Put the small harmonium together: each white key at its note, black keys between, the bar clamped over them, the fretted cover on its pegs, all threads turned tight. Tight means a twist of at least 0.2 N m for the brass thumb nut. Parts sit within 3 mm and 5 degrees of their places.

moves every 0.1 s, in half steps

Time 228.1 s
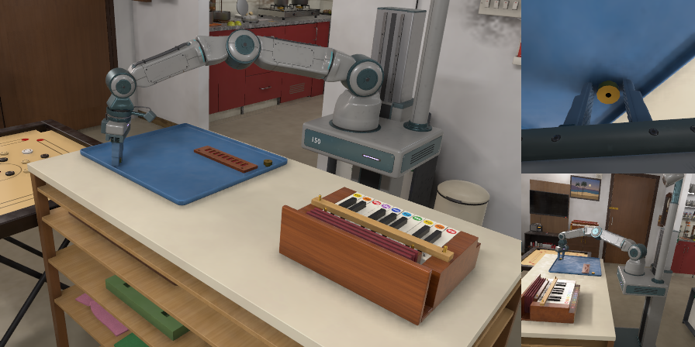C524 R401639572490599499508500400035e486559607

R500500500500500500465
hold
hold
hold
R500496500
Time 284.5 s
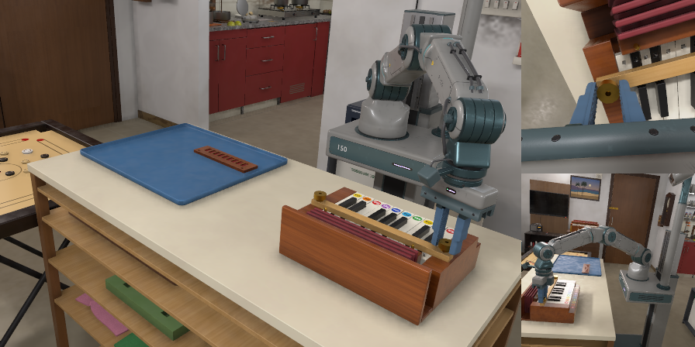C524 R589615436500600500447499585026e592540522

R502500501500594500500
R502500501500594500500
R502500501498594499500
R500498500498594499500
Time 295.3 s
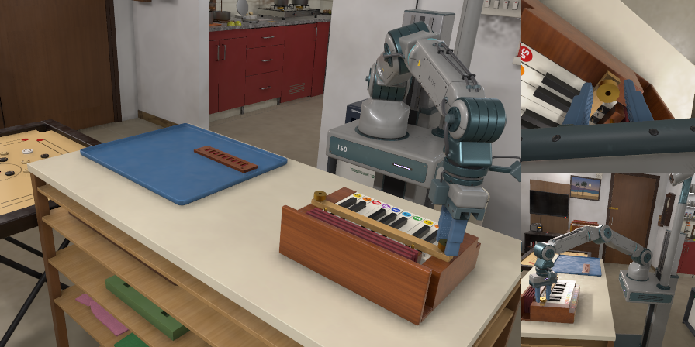C524 R589615436500600500509500400037e583541523

R500500500502396501500
R500500500502396501500
R500500500502400501500
R500498500500418500500
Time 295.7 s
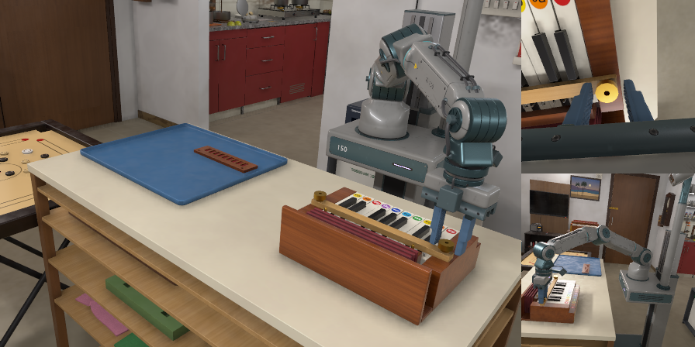C524 R589614436500600500575500434037e580543523

R500500500500440500500
R502500501500466500500
hold
hold
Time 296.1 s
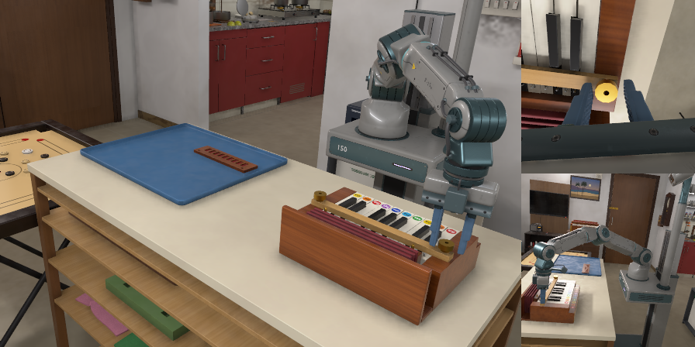C524 R589614436500600500587500451037e579543523

R498500499500502500486
R497500501500514500500
R497500501500530500500
R500500500498558499500
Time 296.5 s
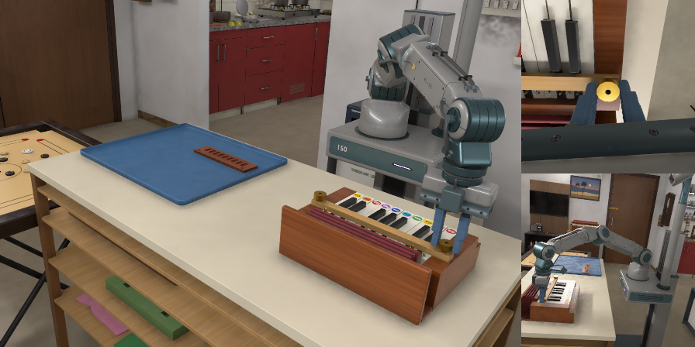C524 R589614436500600500578500437026e580543523

R500500500498582499500
R500500500498592499500
R500500500498594499500
R500500500498594499500
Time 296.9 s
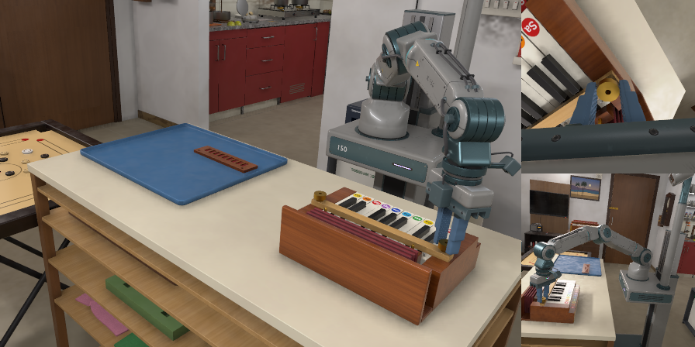C524 R589615436500600499520499402026e582541523

R500498500499594497500
R500498500499594497500
R498498499498594499500
R498498499500594500500
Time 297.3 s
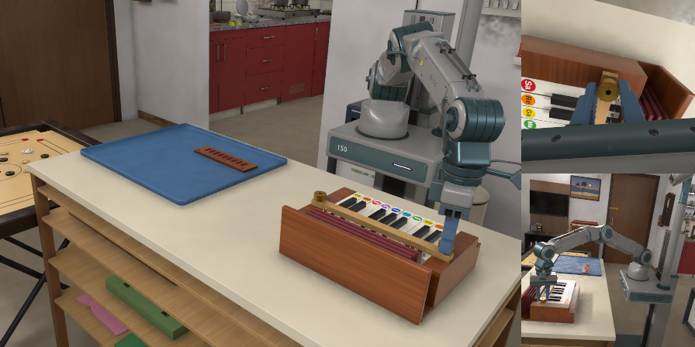C524 R589615436500600500460500408026e584540523

R498498499498594499500
R498498499498594499500
R498498499498596499500
R500498500498596499500
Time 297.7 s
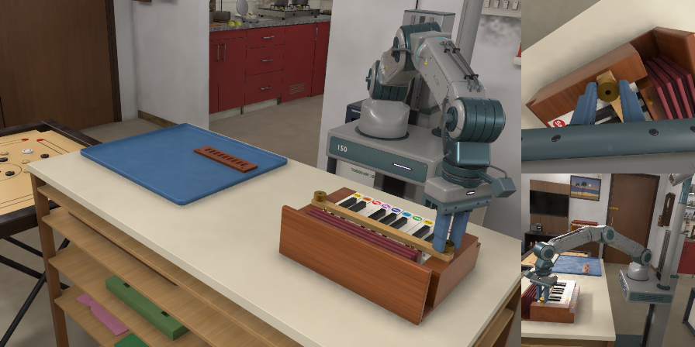C524 R589615436500600500406500466026e587540523

R500498500498594499500
R500498500498594499500
R498498499498594499500
R498498499498594499500
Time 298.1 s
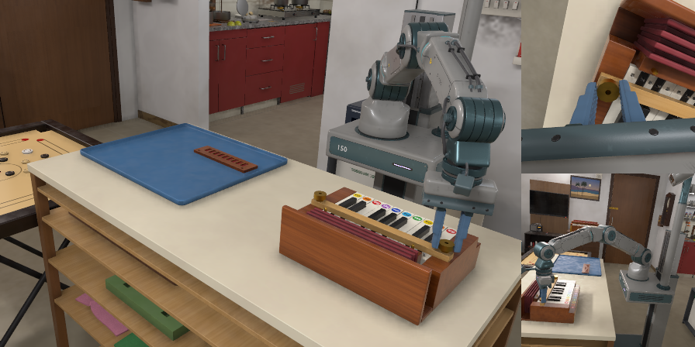C524 R589615436500600500406500535026e590539523

R498498499498594499500
R498498499498594499500
R498496499498594499500
R500496500498594499500
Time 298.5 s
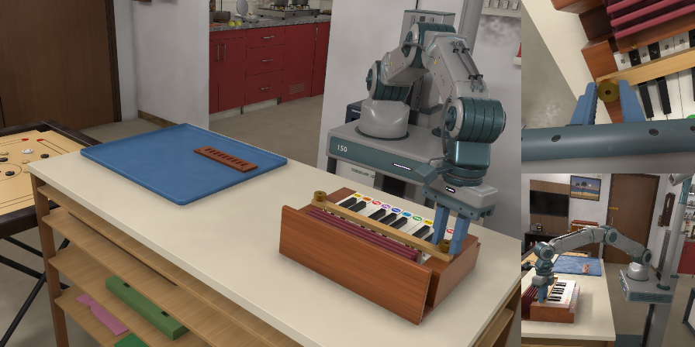C524 R589615436500600500452500588026e593539522

R500496500498594499500
R500496500498594499500
R498496499498594499500
R498496499498594499500
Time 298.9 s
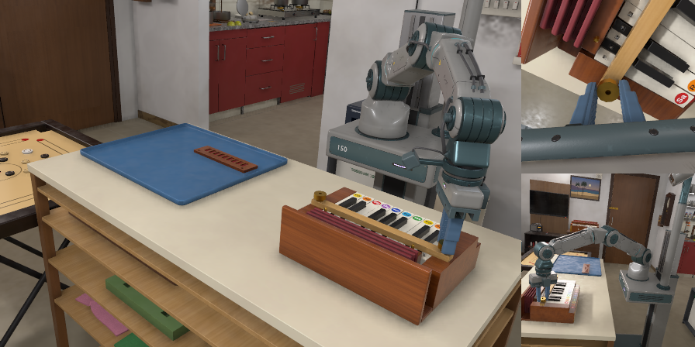C524 R589615436500600500512500599026e596540522

R500496500498594499500
R500496500498594499500
R500496500498594499500
R500496500497588501500
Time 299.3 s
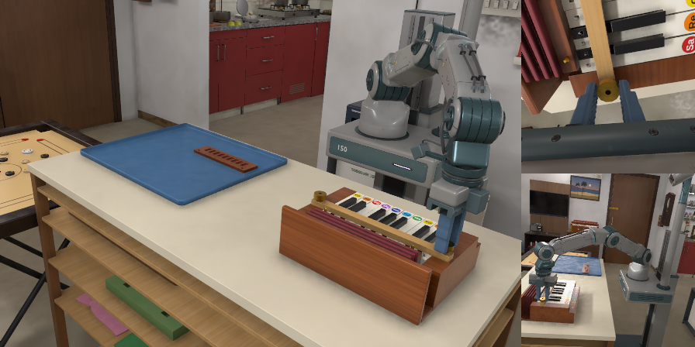C524 R589615436500600501579500561026e599541522

R500496500497572501500
R500496500498550499500
R500496500498524499500
hold
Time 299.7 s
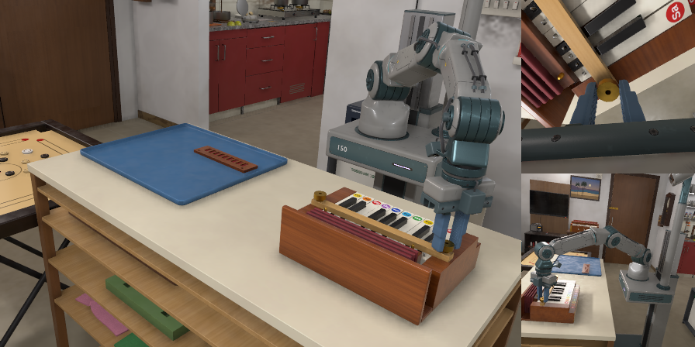C524 R589615436500600500594500534026e600540522

hold
R500496500500486500511
R500496500499466502500
R499500502501438503500
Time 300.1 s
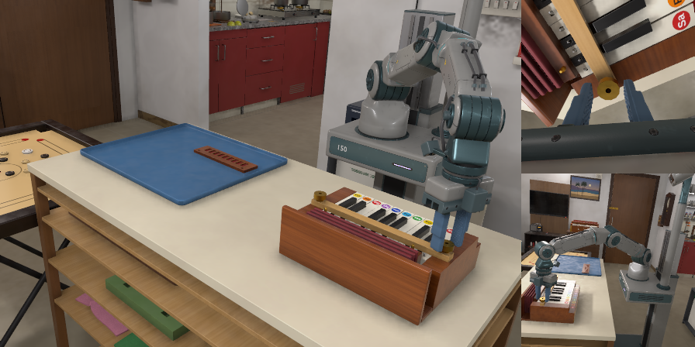C524 R589614436500600499589500545037e600540522

R499502502502412501500
R499502502502398501500
R499500502502396501500
R500500500502396501500
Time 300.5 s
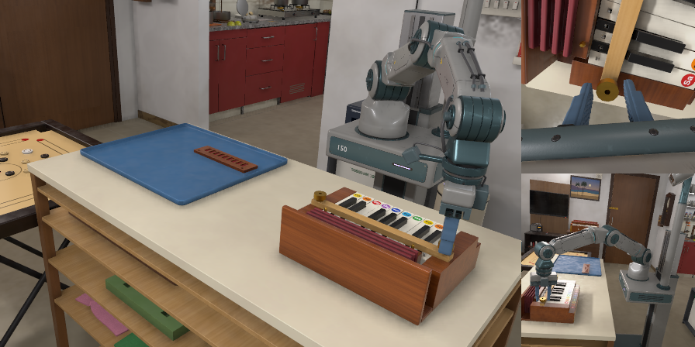C524 R589615436500600500528500596037e597539522

R498500499502396501500
R499500502502398501500
R501500503502398501500
R499500502502396501500
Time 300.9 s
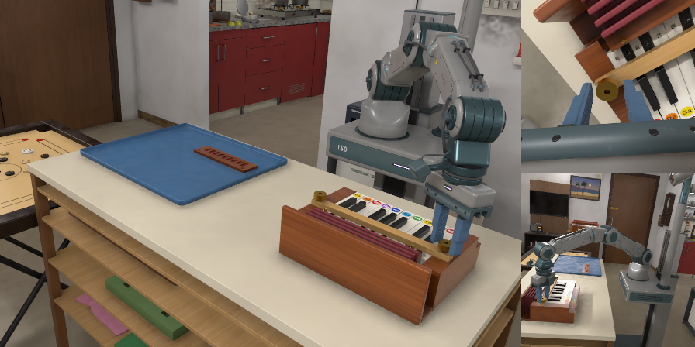C524 R589615436499600500453500588037e594539523

R498500499502396501500
R500500500502396501500
R500500500502396501500
R500500500502396501500
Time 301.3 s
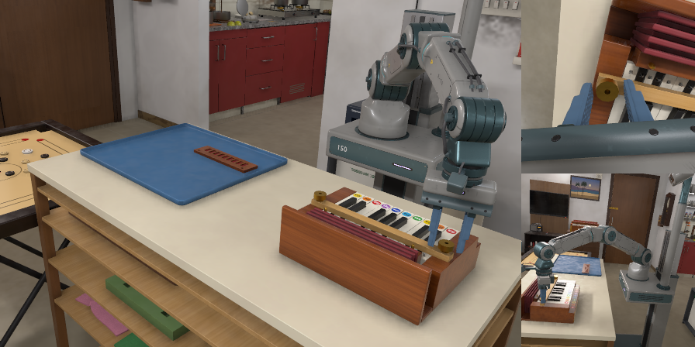C524 R589615436499600500408499538037e591539523

R499500502502398501500
R501500503502398501500
R500498500500396500500
R500500500502396501500
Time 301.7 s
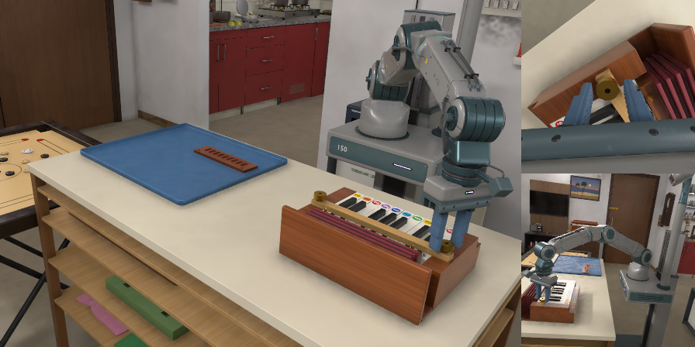C524 R588615436499600500412499453037e587539523

R500500500502396501500
R500500500502398501500
R499500502502398501500
R499500502502396501500
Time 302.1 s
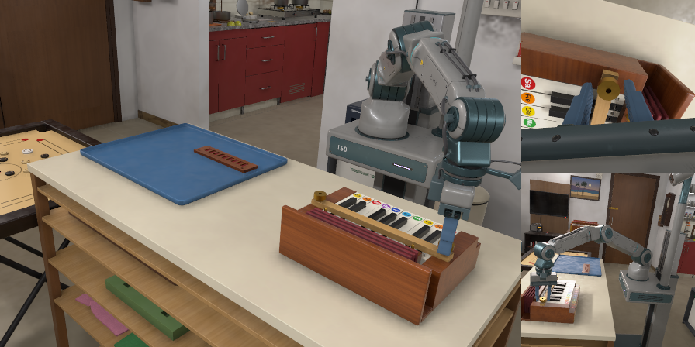C524 R588615436499600500470500405037e584540523

R500500500502396501500
R500500500502396501500
R500500500500396500500
R500500500500396500500
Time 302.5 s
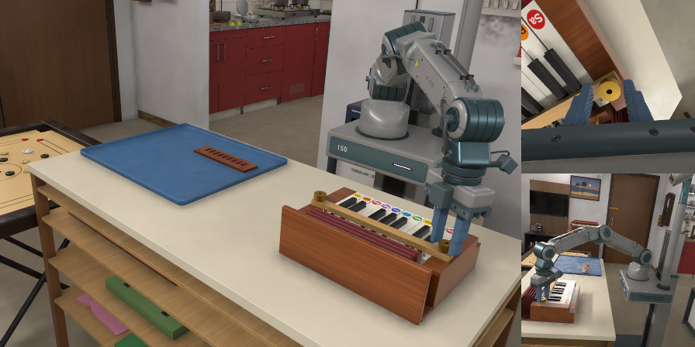C524 R588615436500600500546500411037e581541523

R500500500502400501500
R500500500502418501500
R500500500500440500500
R499500502500466500500
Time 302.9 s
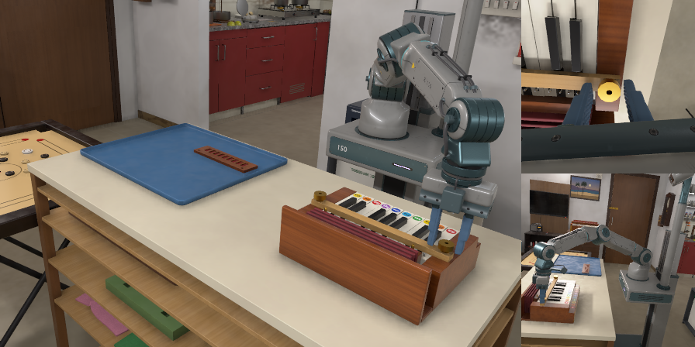C524 R588615436500600500586500449037e579542523

hold
hold
R500500500500504500486
R501498498500514500500
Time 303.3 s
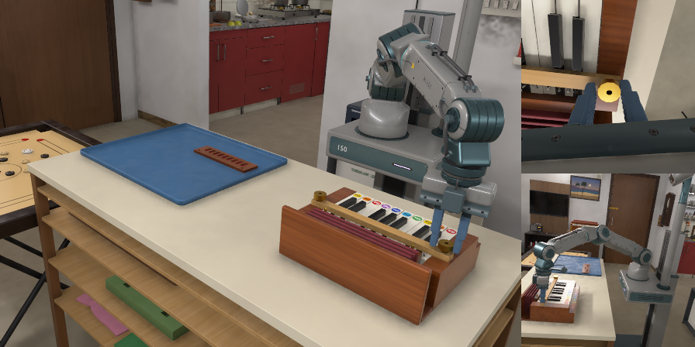C524 R589615436500600500586500449026e579542523

R502500497500530500500
R499498497498558499500
R499498497498582499500
R500498500500592500500
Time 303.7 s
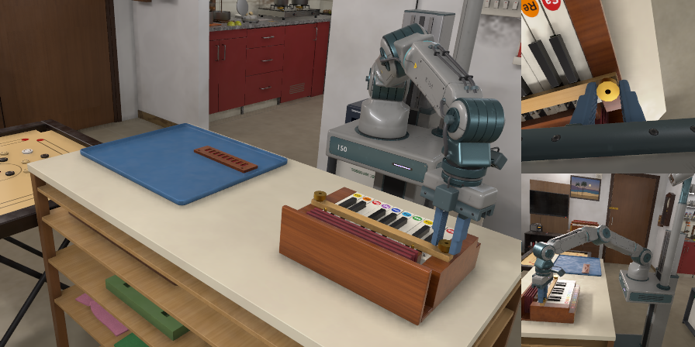C524 R588615436500600500553500415026e581542523

R500498500500594500500
R500498500498594499500
R500498500498594499500
R501498498498594499500
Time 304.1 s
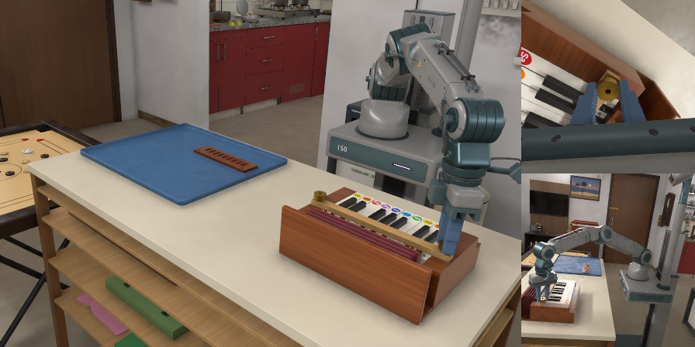C524 R588615436500600500484500401026e583541523

R501498498498594499500
R501498498498596499500
R501498498497596501500
R501498498497594501500
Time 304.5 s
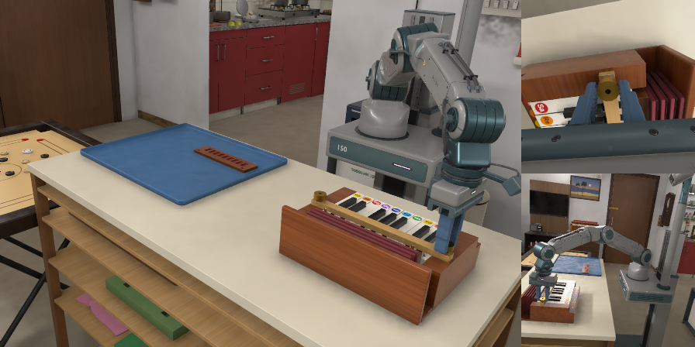C524 R589615436499600500423500436026e586541523

R499498497498594499500
R499498497498594499500
R498498499498594499500
R500498500498594499500
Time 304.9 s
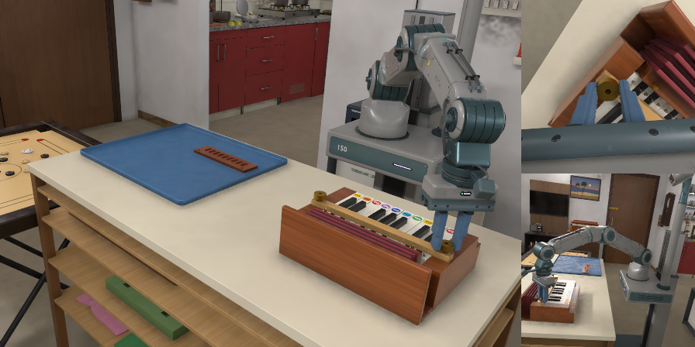C524 R589615436500600501400500501026e589540522

R500498500497594501500
R498496499497594501500
R498496499498594499500
R498496499498596499500
